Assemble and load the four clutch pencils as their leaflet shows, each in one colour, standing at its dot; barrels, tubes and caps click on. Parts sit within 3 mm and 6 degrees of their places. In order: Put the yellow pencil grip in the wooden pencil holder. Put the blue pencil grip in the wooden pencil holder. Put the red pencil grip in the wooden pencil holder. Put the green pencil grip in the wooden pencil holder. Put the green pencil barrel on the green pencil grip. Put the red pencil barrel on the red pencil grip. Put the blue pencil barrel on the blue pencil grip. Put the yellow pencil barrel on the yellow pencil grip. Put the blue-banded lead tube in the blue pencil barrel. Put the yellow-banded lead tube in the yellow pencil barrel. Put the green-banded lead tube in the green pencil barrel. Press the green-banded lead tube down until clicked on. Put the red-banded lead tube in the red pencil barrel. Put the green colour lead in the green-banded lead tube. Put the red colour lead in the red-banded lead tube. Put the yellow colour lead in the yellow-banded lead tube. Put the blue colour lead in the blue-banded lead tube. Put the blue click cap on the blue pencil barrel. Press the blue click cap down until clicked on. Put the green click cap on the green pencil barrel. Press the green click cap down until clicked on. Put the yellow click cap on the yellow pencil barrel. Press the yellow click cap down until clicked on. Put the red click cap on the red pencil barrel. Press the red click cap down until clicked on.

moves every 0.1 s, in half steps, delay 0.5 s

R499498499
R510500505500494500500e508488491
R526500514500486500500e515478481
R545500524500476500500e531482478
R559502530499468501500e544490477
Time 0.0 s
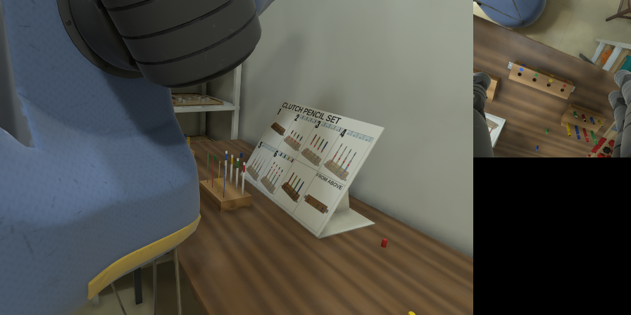C519 R427539477500600499425501567152t500408677i515590678m485590678e527423449

R569504535499462501500
R572504538500462500500
R570504539501462501500
R572504538501460501500
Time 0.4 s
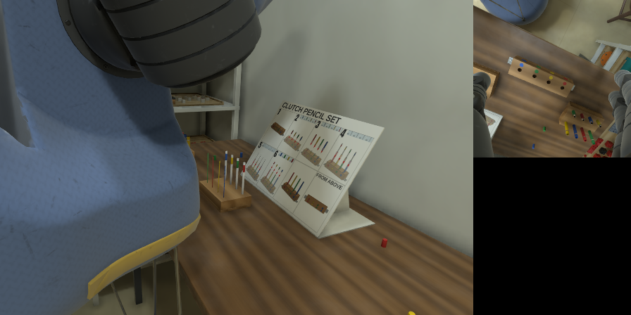C519 R432539480500600499419501559152t500408677i515590678m485590678e530419446

R572502538500460500500
R572502538500462500500e527490479
R569504538500462500500e522488480
R570504539500462500500e521490481
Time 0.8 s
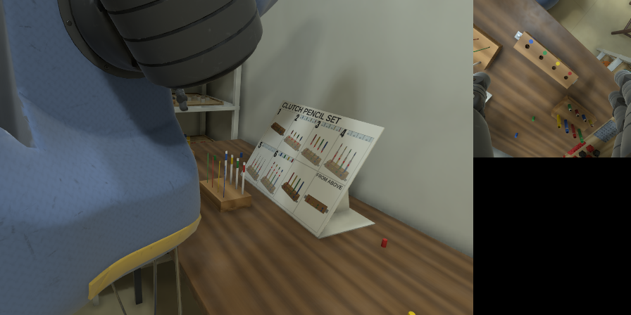C519 R446540488499600498406500535152t500408677i515590678m485590678e539418441

R570504539500460500500
R570502539500462500500
R570502536500462500500
R569504538500462500500
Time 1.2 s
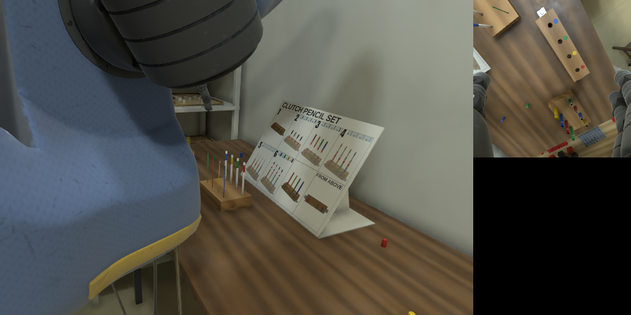C519 R462542497498600497400498507152t500408677i515590678m485590678e546417437

R569504538500462500500e502492493
R570504539500462500500e497490494
R570502539500460500500
R569502538500460500500
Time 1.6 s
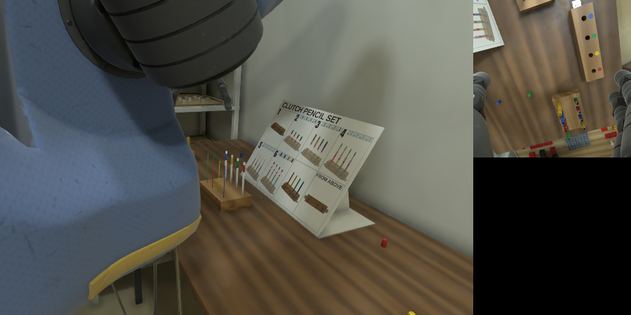C519 R477543505498600496402497478152t500408677i515590678m485590678e549415433

R570502539500462500500
R569504538501462499500
R567504539501462499500e484496506
R567502539500462500500
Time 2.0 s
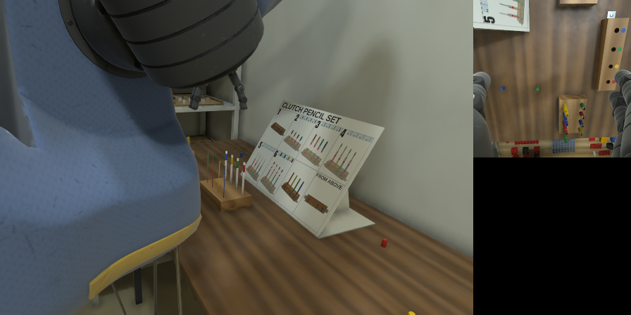C519 R491544513498600494413495452152t500408677i515590678m485590678e550413432

R560502534500466500500
R552502528501470499500
R533500519501480499500
R515498508
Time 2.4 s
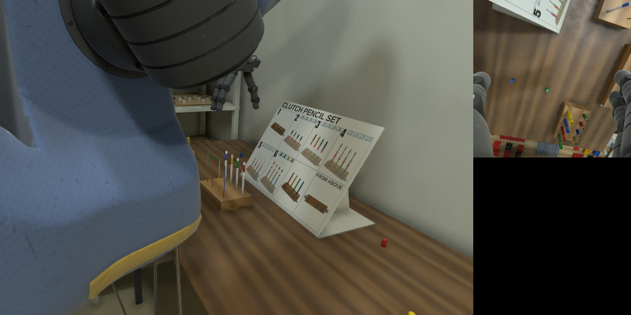C519 R507545521499600494430495429152t500408677i515590678m485590678e548413432

hold
hold
hold
R497498500
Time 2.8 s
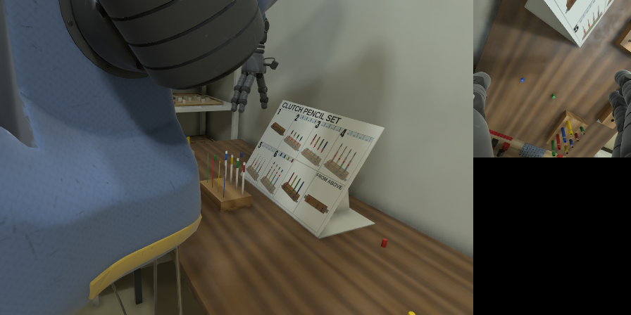C519 R518546528499600493447494416152t500408677i515590678m485590678e546412433

hold
R494496500
hold
hold
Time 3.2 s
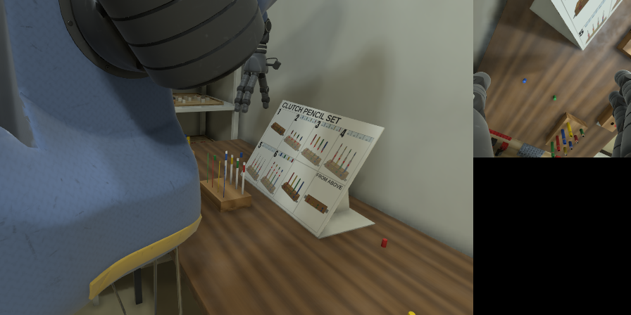C519 R518546528500600493447494415152t500408677i515590678m485590678e546412433

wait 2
B497505499
B492512497
B487521495
B482529493
R493498501 B477537491
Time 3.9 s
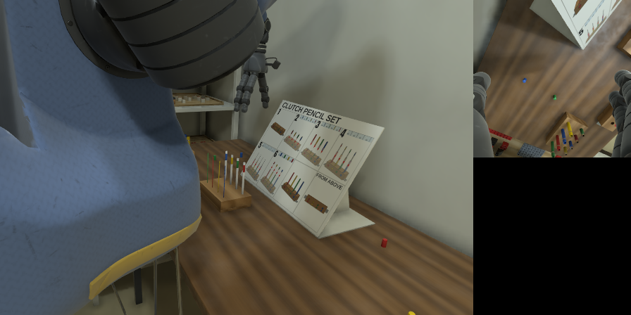C519 R518546528500600494447494415152t500408677i515590678m485590678e546412433

B473544490
B469549489
B466554487
B464557486
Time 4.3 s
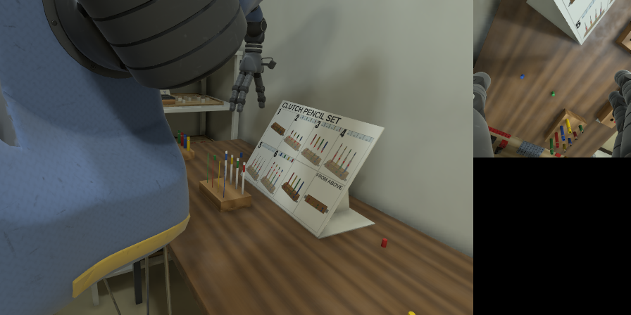C519 R511546528500600494446494416152t500408677i515590678m485590678e537412433

B463560486
B462562486
B462561486
B463559486
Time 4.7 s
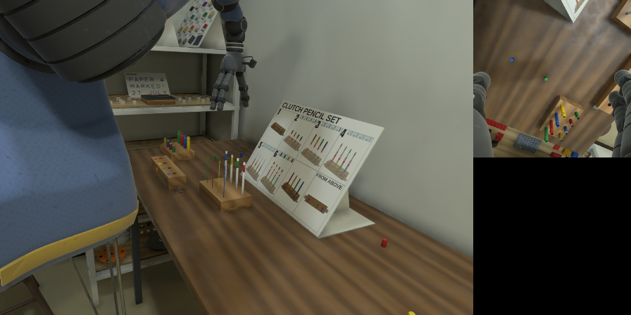C519 R493546530499600494443494418152t500408677i515590678m485590678e517412434

B465556487
B468552488
B471548489
B475541490
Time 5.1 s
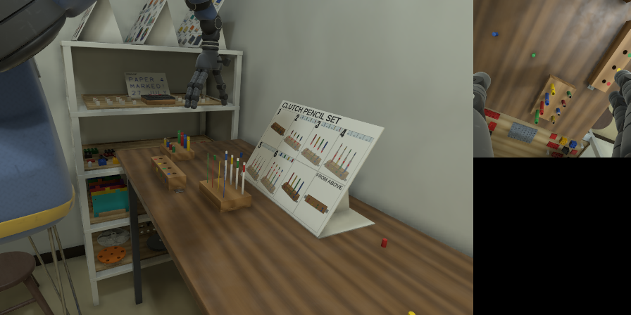C519 R471546533499600494440494420152t500408677i515590678m485590678e491412436

B479534492
B483526494
B489518496
B495509498
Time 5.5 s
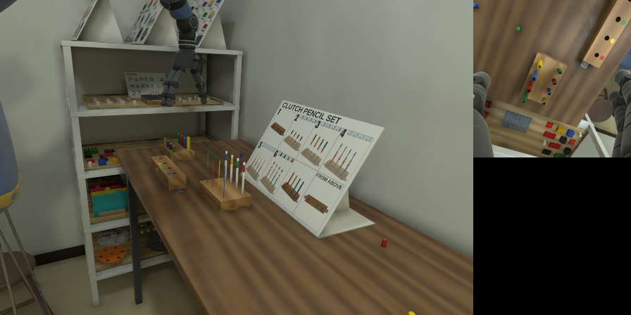C519 R452546537499600494437494423152t500408677i515590678m485590678e468413439

hold
hold
hold
hold
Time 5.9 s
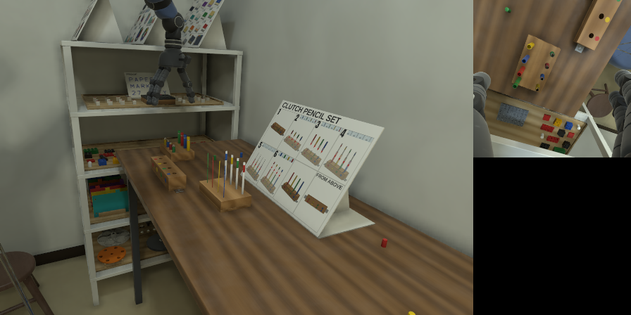C519 R441546539499600493435494424152t500408677i515590678m485590678e456413441

hold
hold
hold
R494496508t500501500i500499500m500499500
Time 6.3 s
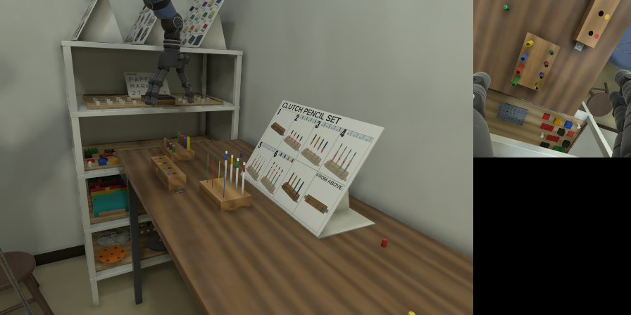C519 R442546539499600494435494424152t500408677i515590678m485590678e456412441

R487496515t500510500i500490500m500490500
R481516526t500512500i500488500m500488500
R477540533t500511499i500489499m500489499
R473564545t500508499i500490499m500490499e492568556
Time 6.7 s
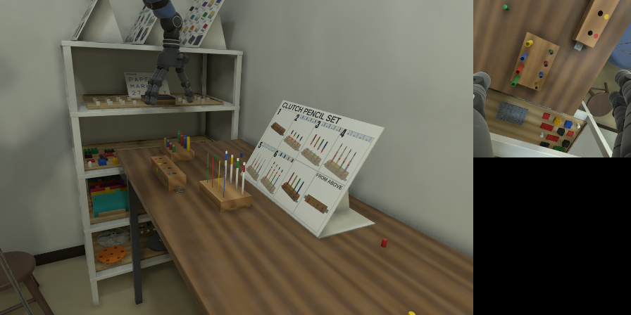C519 R441546539499600494435494424152t500408677i515590678m485590678e456412441

R469574552t500507500i500489500m500489500e496588564
R467582555t500506500i500488500m500488500e497602566
R466582553t500506500i500488500m500488500e494604563
R473578542t500507500i500488500m500488500e499604554
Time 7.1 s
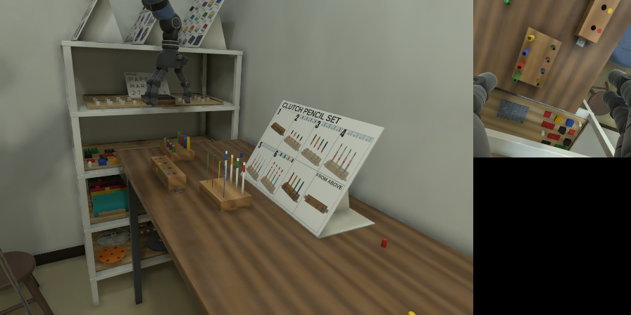C519 R439550543499600493435494424136t500420677i515578678m485578678e453416446

R479572532500502500500t500508500i500488500m500488500e498592543
R487560518t500508500i500488500m500488500e498570530
R491546508501500498500t500509500i500488500m500488500
R497526500t500509500i500488500m500488500
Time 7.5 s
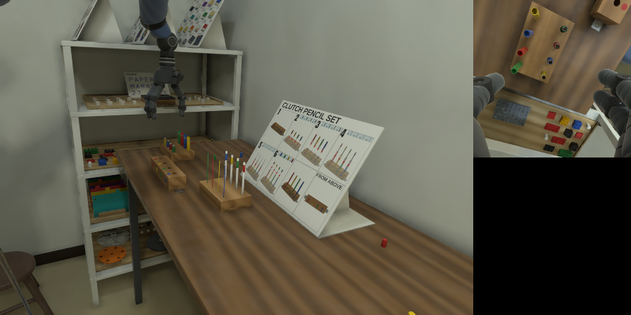C519 R432568556498600493435493424111t500429677i515563678m485563678e452435458

R498510499t500510500i500488500m500488500
Rt500510500i500488500m500488500
Rt500510500i500488500m500488500
Rt500512500i500488500m500488500
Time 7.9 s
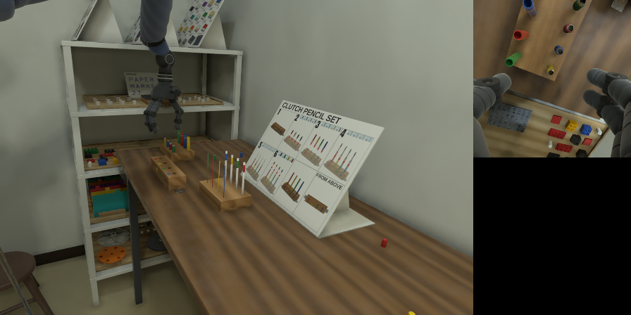C519 R429580560498600492435493425090t500438677i515550678m485550678e452449465

Rt500512500i500488500m500488500
Rt500512500i500488500m500488500
Rt500512500i500495500m500495500
Rt500512500i500495500m500495500
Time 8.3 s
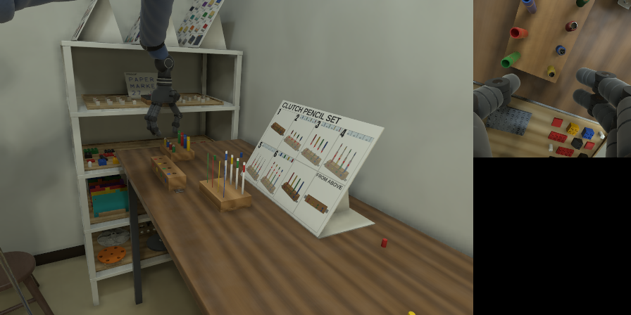C519 R429581560499600493435494424061t500451677i515534678m485534678e452450465

Rt500513500
R500498497t500503499i500496499m500496499
Rt500510496i500491497m500491497
Rt500502500i500499500m500499500
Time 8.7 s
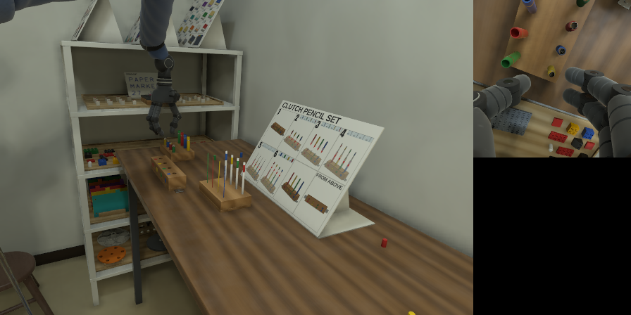C519 R429581560499600493435494424036t500464677i515523678m485523678e452450465

Rt500509498i500495499m500495499
Rt500513496i500492497m500492497
Rt500499501i500502501m500502501
R498504499t500495503i500506502m500506502
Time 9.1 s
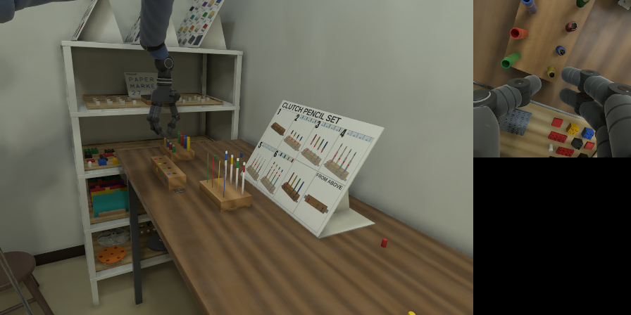C519 R430581560499600493435494424022t500475676i515518677m485518677e452450465

R498514499e506526505
R497524497e513542506
R498528499e513546506
R497526500i500501500m500501500
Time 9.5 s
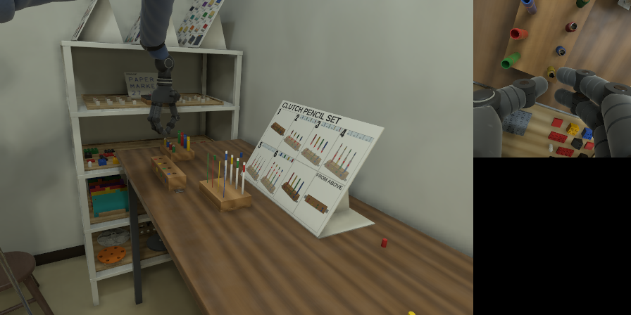C519 R430581560499600493435494424009t500483674i515514676m485514676e452450465

R497522500
R496514499
R497506497
hold
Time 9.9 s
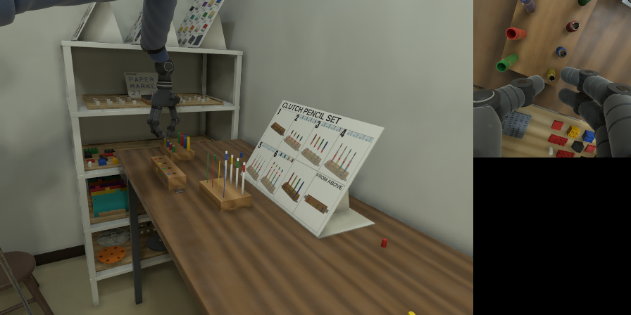C519 R429587560498600493435494424019t500478677i515520678m485520678e454456466

hold
Rt500505500i500496500m500496500
Ri500495500m500495500
R498498499t500506500i500495500m500495500
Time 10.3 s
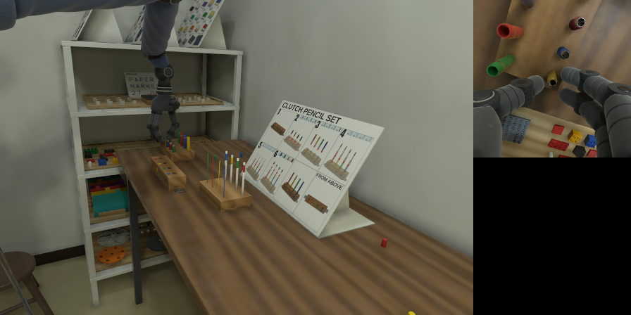C519 R429590560499600493435494424020t500478677i515520678m485520678e454459466

Rt500506500i500495500m500495500
Rt500505500i500495500m500495500
Rt500506500i500495500m500495500
Rt500500499i500500499m500495500
Rt500499499i500500499m500495500
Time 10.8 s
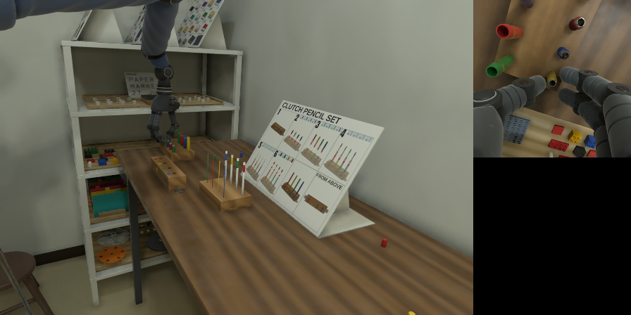C519 R429590560499600493435494424012t500482677i515517678m485517678e454459466

Rt500504498i500496498m500499499
Rt500508498i500493499m500498499
Rt500511497i500492498m500497498
R498496499i500491497
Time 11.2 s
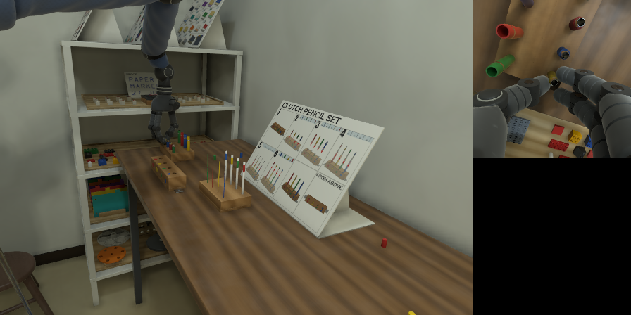C519 R429590560499600493435494424004t500487678i515514679m485511678e454459466

R498486499t500507497i500490496
R498476499
R500464497
R498454496
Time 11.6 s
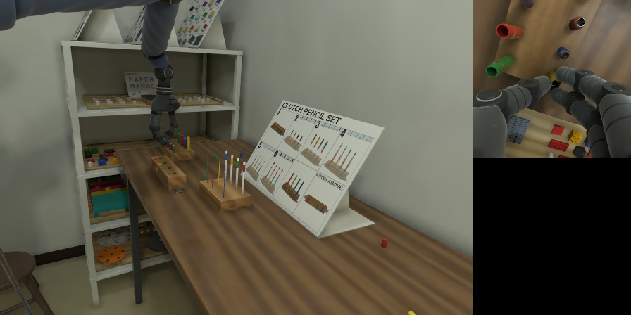C519 R429590560499600493435494424001t500488677i515515679m485508677e454459466

R501438490
R502434478
R509448452
R515468426
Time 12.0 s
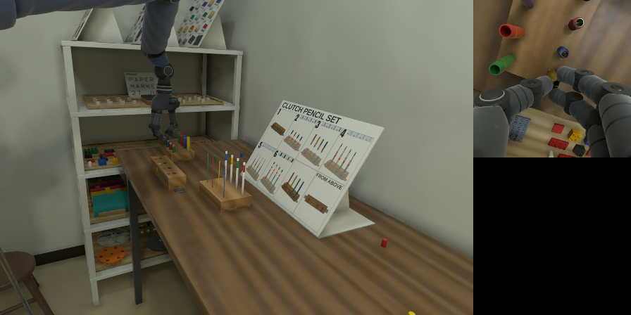C519 R429587560499600493435494424000t500489676i515515679m485506676e454456466

R520486405e568472437
R523494394e573478431
R521496390e574484427
R520498389e570486426
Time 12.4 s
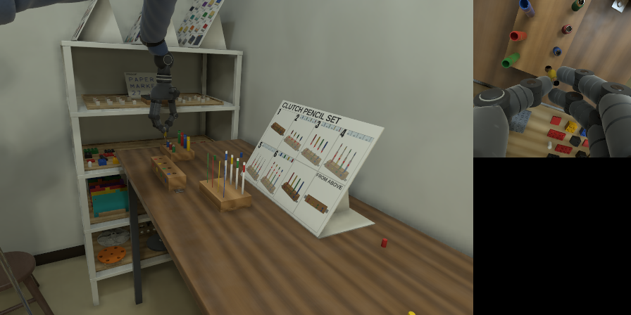C519 R430574555499600493435494424000t500489676i515515679m485506676e458448460

R522498390e566488425
R520498392e560488425
R518498400e553492430
R515500413e544492438
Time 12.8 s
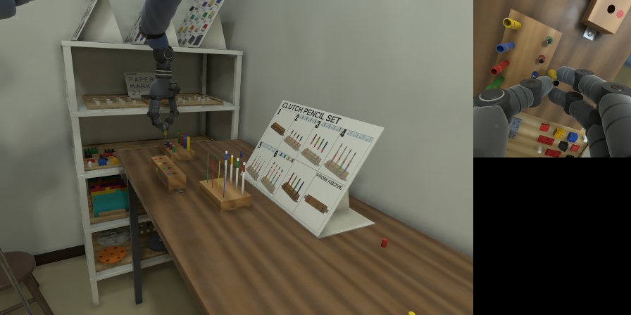C519 R434572537499600494435495424000t500489676i515515679m485506676e474442445

R514500431
R509500445497502500500
R506506458
R506512468
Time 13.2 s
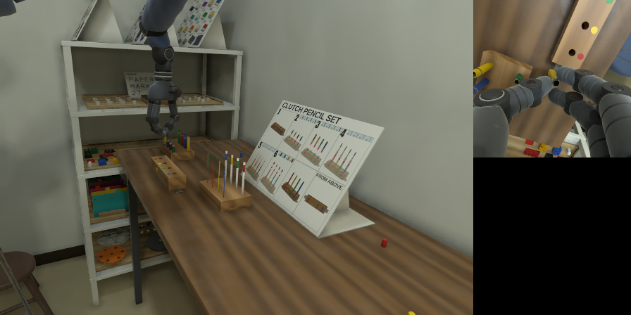C519 R439572514499600494435495424000t500489676i515515679m485506676e486438429

R503512481
R498508493
hold
hold
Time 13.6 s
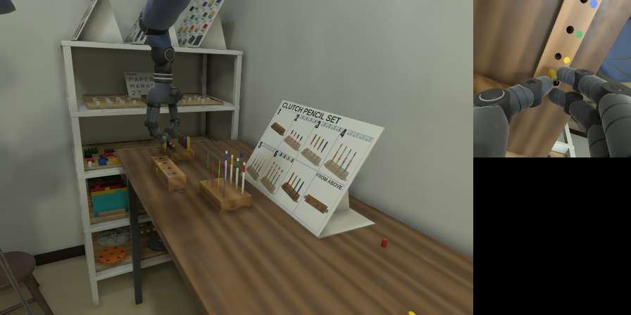C519 R442572500499600494434495425000t500489676i515515679m485506676e492438420

hold
hold
hold
hold
